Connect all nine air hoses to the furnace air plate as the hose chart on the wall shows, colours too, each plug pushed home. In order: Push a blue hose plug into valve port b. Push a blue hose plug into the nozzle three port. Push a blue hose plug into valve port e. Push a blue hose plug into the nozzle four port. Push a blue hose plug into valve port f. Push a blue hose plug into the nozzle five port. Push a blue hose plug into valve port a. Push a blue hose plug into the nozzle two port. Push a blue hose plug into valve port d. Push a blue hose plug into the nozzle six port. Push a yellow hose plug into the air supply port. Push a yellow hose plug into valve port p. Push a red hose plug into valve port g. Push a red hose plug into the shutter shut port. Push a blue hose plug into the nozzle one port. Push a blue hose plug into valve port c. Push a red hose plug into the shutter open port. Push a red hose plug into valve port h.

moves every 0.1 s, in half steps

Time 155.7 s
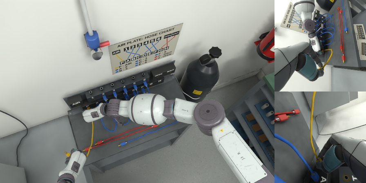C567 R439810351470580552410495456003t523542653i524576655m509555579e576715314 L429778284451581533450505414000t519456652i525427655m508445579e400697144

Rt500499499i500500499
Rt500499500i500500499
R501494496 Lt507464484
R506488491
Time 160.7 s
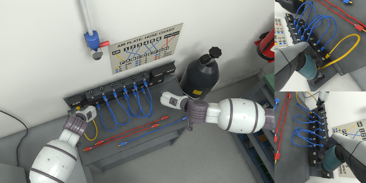C567 R547777362513580558404495528007t521538654i524577654m509554592e677715303 L430789344440568542423465447000t517455652i525428655m508445579e410718205

L496498511
L496498511t512464484
L496498511502498501500
L496500511
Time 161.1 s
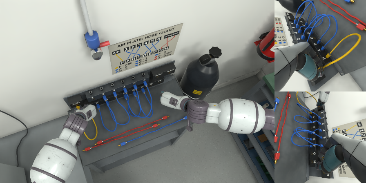C567 R547777362513580558404495528007t521538654i524577654m509554592e677715303 L430789346439568541424465446000t517456652i526428655m508445579e410718206

hold
hold
L497498503
hold
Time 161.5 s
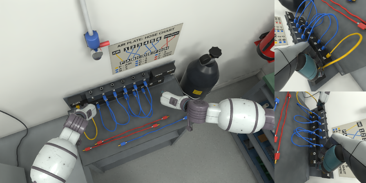C567 R547777362513580558404495528007t521538654i524577654m509554592e677715303 L430789346439568541424465446000t517456652i526428655m508445579e410719207

hold
L495498507
L491498512500500500500
L487498516
L485498522
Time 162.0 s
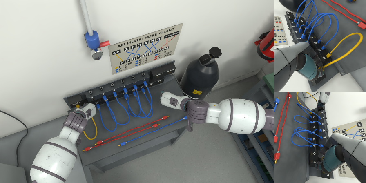C567 R547777362513580558404495528007t521538654i524577654m509554592e677715303 L429789347440568541424465446000t518456652i526428654m508445579e411718207

L482500523502502501500
L482500523t507464484
L487500512
L491500505502498501500e499494502
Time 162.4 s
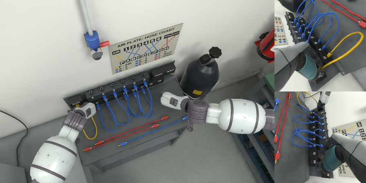C567 R547777362513580558404495528007t521538654i524577654m509554592e677715303 L429789348440568542423465447000t518456652i526428654m508445579e411718208

L491500505
R499504502 L493500506
hold
hold
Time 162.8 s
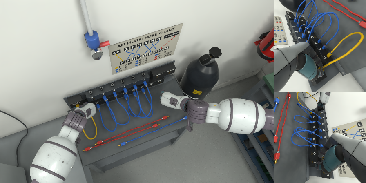C567 R547777362513580558404495528007t521538654i524577654m509554592e677715302 L429789348440568541423465446000t518456652i526428654m508445579e411718208

L493500506t507469487i504531486
L497498503t503486496i501513496
L500496500t500501500i500499500
L503494497500500500500
L512486492
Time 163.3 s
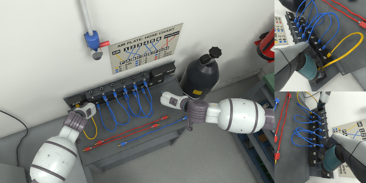C567 R547777362513580558404495528007t521538654i524577654m509554592e677715302 L429788348440568541423465446002t518458653i526425655m508445579e411718208

L521476485t500500499i500500499
R501502496500504500500 L530472473500496500500t500502500i500499500
R501506492500506500500 L536470465503492499500t501504500i499497500m500501504
R500510489500510500500 L539476457505484498500t502503501m500501508
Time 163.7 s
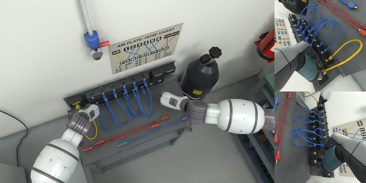C567 R548778362514581557405495530007t521538654i524577654m509554592e676716302 L435783343439568540424466444004t518459652i526424655m508445579e409717204

R501512486500516500500 L538480453506478496500t503502501i498499500m500501511
R503516482500520500500 L539490447507472494500m500500508
R503520477500522500500e482524501 L535496445509466493500i499499500m500500503
R503520477501524498500e477524504 L534502442511462494500t501500500m500500503
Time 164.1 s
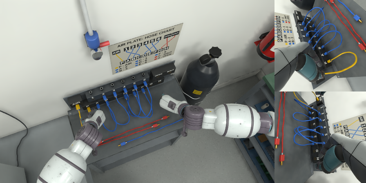C567 R548782358521581555410495542007t521538654i524577654m509554592e674720302 L443780331435569532436472429006t521461653i524423655m508446590e409721198

R503520475501524498500 L534500442510462496500m500500503
R503520475501524498500 L534500442509464495500
R503522475500524500500 L534502442509464495500e509528484
R503522477500526500500 L534504442510464496500e511528489
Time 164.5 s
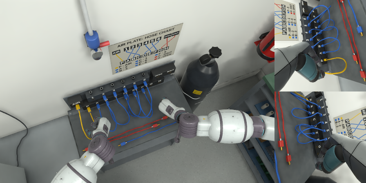C567 R550786352530581550418495557007t521538654i524577654m509554592e669726302 L450781318432571519456481412007t521461653i524422655m509446593e410727193

R504522478501526498500 L533504444510464496500
R505524476501524498500 L531510450509464495500
R504526474501524498500 L528518457509462495500
R504524474501524498500 L526528467509462495500
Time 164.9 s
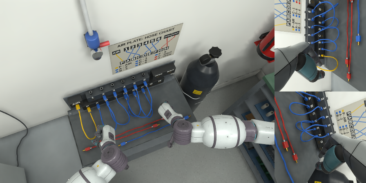C567 R551791347539581544430495571007t521538654i524577654m509554592e664733301 L456782307432573506480490403007t521461653i524422655m509446593e414735191

R504526474501524498500 L522538477509464495500
R506526474501524498500 L518546481509464495500
R505528472500524500500e470528494 L517550483509464495500
R505528472500524500500 L519550486510464496500
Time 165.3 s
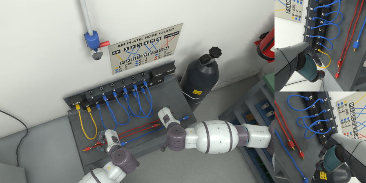C567 R553797341546581536444495582007t521538654i524577654m509554592e658740299 L460791302436576494506497400007t521461653i524422655m509446593e421746193

R505528472501524498500 L518548488510464496500e540546514
R506534474501524498500 L516554487509466495500e539544511
R504536480501522498500 L513556490508468497500e539542509
R502544490500516500500 L507562499505474498500
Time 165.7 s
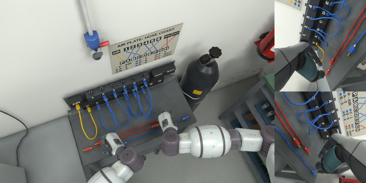C567 R554803336551581528458495591007t521538654i524577654m509554592e652747297 L464802299442580484531503405007t521461653i524422655m509446593e429755195

R497554501500512500500 L501564509505482498500
R492554520 L495560524503490499500
R484548535 L487550538
R476532544500500500500e470502510 L479534548
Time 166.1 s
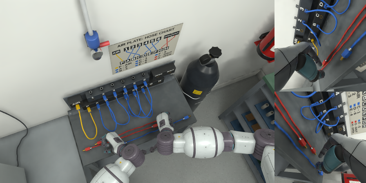C567 R553814339553581525464495593007t521538654i524577654m509554592e647751295 L463814303444580480540505408007t521461653i524422655m509446593e436761197

R470520542e467498513 L474520548
R470506533 L475506540
R472502521 L479500526
R478500506 L487502510
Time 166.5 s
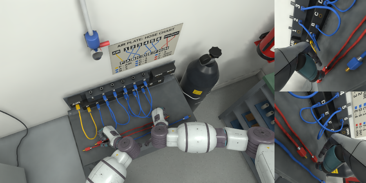C567 R546817346553581524464496593007t521538654i524577654m509554592e641751297 L458817311444580480539504408007t521461653i524422655m509446593e437760201

R485498500 L490500503
hold
hold
R500500500
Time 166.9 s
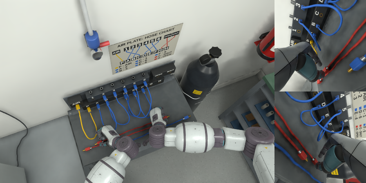C567 R544816346553581525464495593007t521538654i524577654m509554592e639752297 L457817312444581480539505408007t521461653i524422655m509446593e436760201

hold
R499500497
R499506497 L500506500501498498500e499498504
R499514497 L502514501
R501516498 L499514502
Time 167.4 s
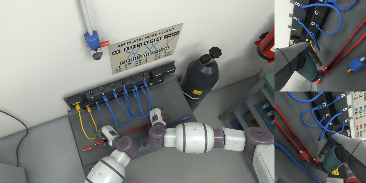C567 R544818346553581525464495593007t521538654i524577654m509554592e639753297 L457819312445581480540505408007t521461653i524422655m509446593e436760201

R500510500 L499510504
R500504500 L497504507
R500504500 L497502512
L495500513
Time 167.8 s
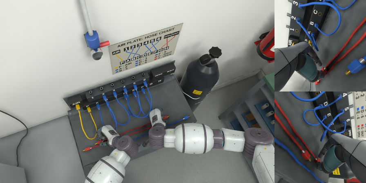C567 R544819345553581525464495593007t521538654i524577654m509554592e638753296 L456820313445581480540505408007t521461653i524422655m509446593e437760202

R500502500 L495500513
R500502500 L496500511
L496500511
R500502500 L498502506
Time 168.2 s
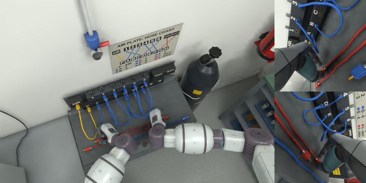C567 R544820345553581525464495593007t521538654i524577654m509554592e638753296 L455820315445581480540505408007t521462653i524422655m509446593e438760204

R500504500 L499504497
L501508492
R500504500 L500506494
R500506500 L501506496
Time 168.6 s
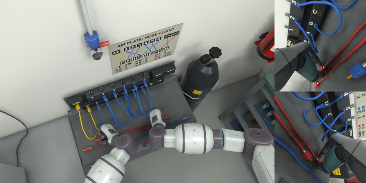C567 R544820346553581525464495593007t521538654i524577654m509554592e638754296 L456821315445581480540505408007t521462653i524422655m509446593e438760203

R500508500 L501508498
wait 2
L500502500
Lt501500500
Rt500503500 Lt501498500
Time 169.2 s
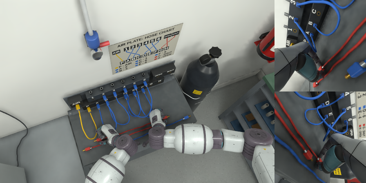C567 R544821345553581525464495593007t521538653i524577654m509554592e638754296 L456822314445581480540505408007t520461653i524422655m509446593e438761203

Rt500506500i500497501 Lt501495500i500504500
hold
Rt500506500i500496500 Lt501495500
Rt501508498i501493498 Lt501494498i501505498
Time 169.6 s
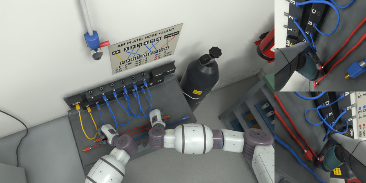C567 R544821345553581525464495593002t521542654i524576656m509554592e638754296 L456822314445581480540505408003t521458654i524424655m509446593e438761203

Rt503520492i504480492m500500497 Lt502480493i503519493m500500497
Rt503523491i504477491m500499496 Lt504468486i506531486m500501496
Rt502517494i503483494 Lt505465484i507534484
Rm500500496 Li507535484m500500496
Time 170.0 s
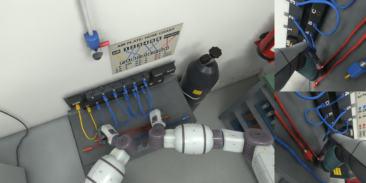C567 R544821346553581525464495593000t521544653i524574655m509554589e638754296 L456822314445581480540505408000t521455652i524426654m509447589e438761203

Rm500500496 Lm500500496
R501498498m500500496 L500498500m500500496
R501490498m500500496 L501490498m500500496
R501480496 L501480496
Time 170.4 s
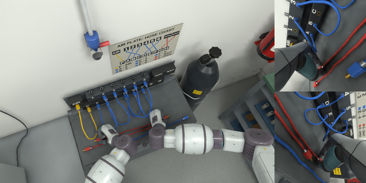C567 R544821345553581525464495593000t521544653i525574655m509554584e638754296 L456821314445581480540505408000t521455652i524425654m509446585e438761203

R501474496m500500496e505488509 L501474496i507535483m500500496
R502476494e505488509 L501474496
R501484498i502483494m500501497 L501484498m500499497
hold
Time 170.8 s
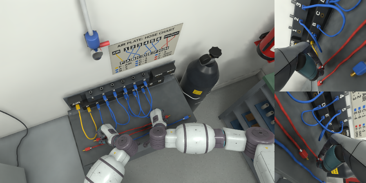C567 R545816344553581525463495593000t521544653i525574655m509554580e640752297 L456817314445581480540505408000t521455652i524425654m509446581e436759202

hold
Lm500499499
R501498498 L503498499
R502494494 L506494490
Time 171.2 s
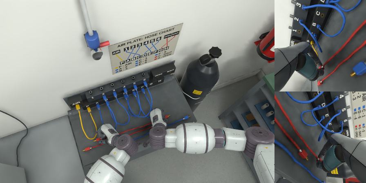C567 R545816344553581525464495593000t521544653i524574655m509555579e639752297 L456816313445581480540505408000t521455652i524425654m509444579e437760202

R504488489 L508488480e490494492
R506474481500498500500 L513474468500504500500
R509458473500494500500 L517460462500510500500
R512442470500490500500 L525444458500516500500
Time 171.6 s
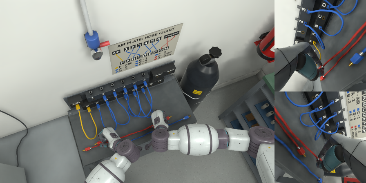C567 R546809340552581527461495592000t520544653i524574655m509555579e642751297 L459810307444581483535505407000t521455652i524425654m509444579e433758198

R517434473501486498500t503521492i503479492m500501499e537470510 L534434464499522502500
R524434484501484498500t504525491i504476491e546462514 L543434483497528501500
R530440499500482500500t504529489i505472489e556456512 L550440505498532499500
R536452517498480499500t505532487i506469486 L559450524498536499500
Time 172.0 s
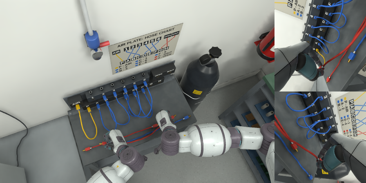C567 R551796338548581534449494586000t520545653i526574655m509556578e652744299 L469797305441581496515505401000t521454652i524425654m509444579e428753195

R542456530498478499500t506535485i506466484 L565456537500538500500e494480532
R546462536498476499500t507536484i504464482 L571462543498538499500e498482538
R547460538500476500500t509536484 L570460545500538500500e501484539
R547460538499476502500 L570460545501540498500e502484538
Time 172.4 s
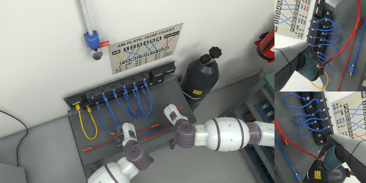C567 R560787346542580542435495576000t518545652i525573655m509556578e667732299 L483788315442580512487505401000t521454652i524425654m509444579e427749203

R548462536499478502500 L570464545501540498500e501482539
R546464536499478502500 L569466549501540498500
R544468530499476502500 L571472554501540498500
R542478525500476500500 L574486558499540497500
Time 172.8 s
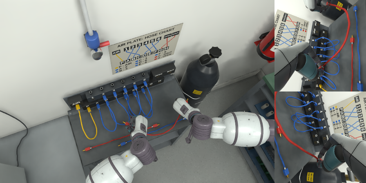C567 R569780352535581548423495564000t518545652i525573655m509556578e682721296 L498782326448581528459505409000t521454652i524425654m509444579e429746212

R539484520500476500500t511536484 L575494565501538498500e517486554
R537490515499476502500 L579502571501540498500e522484558
R536494512499478502500 L578508574501540498500e526484560
R535494510499478502500 L580510575501540498500e529482561
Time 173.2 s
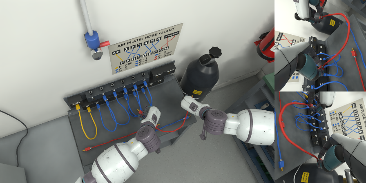C567 R576778356526580553414495550000t518545653i525573655m509556578e694712290 L515782341457580541436504424000t521454652i524425654m509444579e434743224

R533496509498476499500 L579510577501540498500
R535494510498476499500 L577510576501540498500
R535496510499478502500 L575514577499538497500
R530496510499480502500 L565524575499534497500t506468486
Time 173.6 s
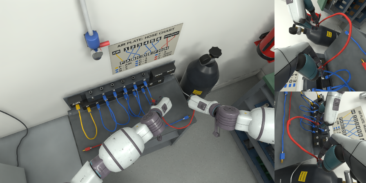C567 R583777358517581557407495535000t518545653i525573655m509556578e702704284 L532785357469581551417504444000t521454652i524425654m509444579e441738238

R523498507499484502500 L550532574501528498500
R515498506499490502500 L529548568501520498500
R509500504500494500500t511534485i505467484 L513560565501512498500e536494538
Rt510528489i503473488m500500499 L500564560e536500529
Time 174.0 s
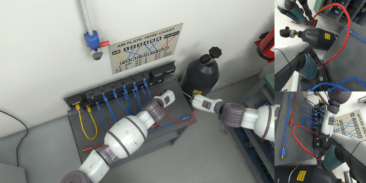C567 R586777359513580558404495529000t519545653i525573655m509556578e706700281 L538795371476581554411504455000t521455652i524426654m509444579e450735249

R500500500498498499500t510521493i502480492m500501498 L492566553
Rt508517495i498483494 L490556548501500498500
Ri490482493m500499500 L491548539
Rt508517494i498482493m500499501 L494536532
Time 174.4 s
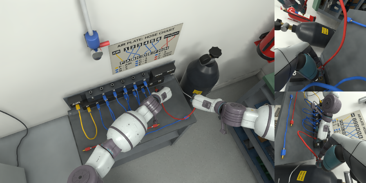C567 R586777359513581557404495528001t524544654i524574655m509556577e706700281 L536806381477581554411505455000t521455652i524426654m509444579e457736254

Ri502483494 L494528526
L497518518
Rt502518494m500500501 L498512510
L498506506
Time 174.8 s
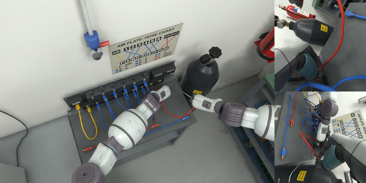C567 R585777359513581557404495528001t526544653i525574655m509556578e706700281 L536810384477581554411505455000t521455652i524426654m509444579e460736256

L499502502
hold
hold
Rt501517494i502483494 L498500499
L494500500500502500500
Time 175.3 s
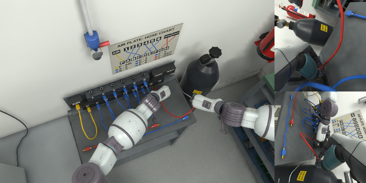C567 R585777359513581557404495528001t525544653i524574655m509556578e706700281 L535810384477581554411505455000t521455652i524426654m509444579e460737256

L490502498
L487502499500502500500
Rt501518494 L488502497498504499500
L487498499
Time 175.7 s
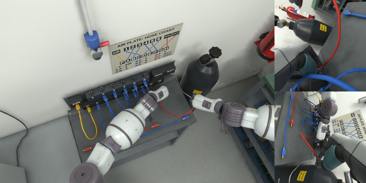C567 R585777359513581557404495528001t524544653i524574655m509556578e706700281 L533810384478581555410505457000t521455652i524426654m509444579e459735256

L489500500t505465484i507536483
Rt500517494 L490504498500504500500
L487502499
L490498503
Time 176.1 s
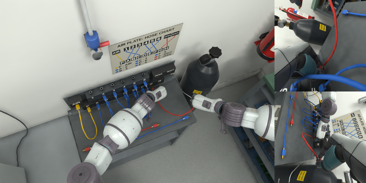C567 R585777359513581557404495528001t523544653i524574655m509556578e706700281 L531811384479581555409505459000t520454652i524425654m509444579e457733256

L494500504
L497500507
L497500507
L496500509
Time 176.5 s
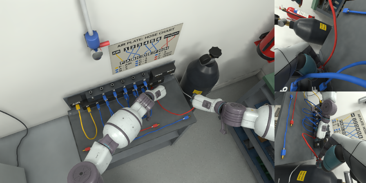C567 R586777359513581557404495528001t522544653i524574655m509556578e706700281 L530811385479581555409505458000t520454652i524425654m509444579e457732256

L494500510
L494500510
R500500500 L493500512
L491502516
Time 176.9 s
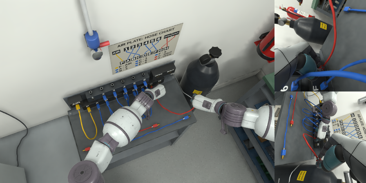C567 R586777359513581557404495528001t522544653i524574655m509556578e706700281 L529810387479581555409505459000t521454652i524425654m509444579e458731257

L491502516
Rt500517495i503482494 L490502515501498498500
L487502516
L486504520e506486513
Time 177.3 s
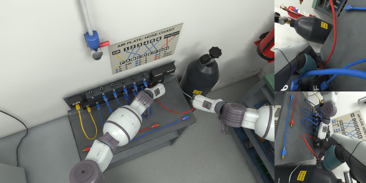C567 R586777358513581558404495528001t521544653i524574655m509556578e706700281 L529810388480581555409506458000t522455652i525426654m509444579e459731258

L484504524
L497504501
L499502493
L499504497498500499500
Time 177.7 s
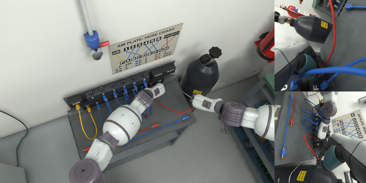C567 R585777359513581557404495528001t521544653i524574655m509556578e706700281 L529811388479581555409506458000t521454652i524425655m509444579e458730259

hold
hold
hold
hold
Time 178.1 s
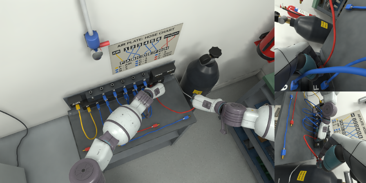C567 R586777359513581557404495528001t521544653i524574655m509556578e706700281 L529811388479581555409505458000t520454652i524425655m509444579e459730259

hold
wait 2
L497500497t505467486i506534484
L497498497502500501500t504480492i504523491m500501503
L499494493t502498499i501506498m500501505
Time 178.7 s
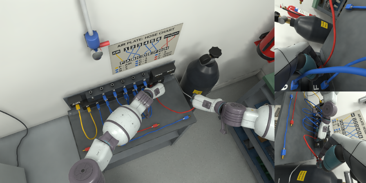C567 R586777359513581557404495528001t520544653i524574655m509556578e706700281 L529811388479581555410505458000t521455652i525425655m509445580e458730259

L501486487t501507501i499498500m500501511
R499498497501498498500 L504470478t501507501i499498500m500500507
R499498497500494496500 L511454468t501508501m500500504
R499498497501488492500 L514440460t500506501m500500503
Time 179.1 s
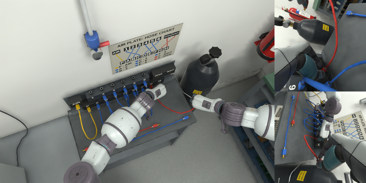C567 R585777359513581558403497526001t520544653i524574655m509556578e706700282 L530804383479581555410505458007t522462653i524422655m509446589e454730256

R500498500501482487500 L517434453m500500503
R499500502500478483500 L513426447500498500500
R495502502501474481500t502519494i503480493 L505428444m500500502
R490502503501476481500t502518494i503481493 L486438443500494500500t500499500
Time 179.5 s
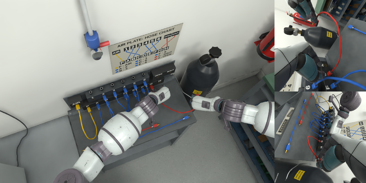C567 R585777359512578561401509509001t520544653i524574655m509556578e705698283 L532789372478580556410506457010t522464654i524422655m509446592e446729250

R487502506500478483500t502517494i503482493 L464452445498488499500
R480504512499482487500t503519494i504480493 L438470445498484499500t500498500
R477506514498484488500t502517494i503482493 L419482448499482502500t500498500
R474504517500486489500i503482494 L407492448499480502500
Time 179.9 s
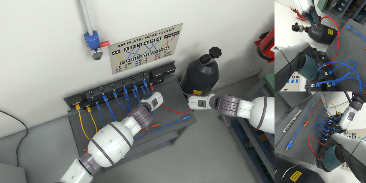C567 R581778362512577563402519496001t520544653i524574655m509556578e701698288 L518783361472580552416505447008t522462654i524422655m509446592e435730239

R474504517500488489500 L404492449500478500500
R472504517499488491500 L404492449500478500500
R474504517499488491500 L405494447499478502500
R474504517500488489500 L404492449499478502500e455490430
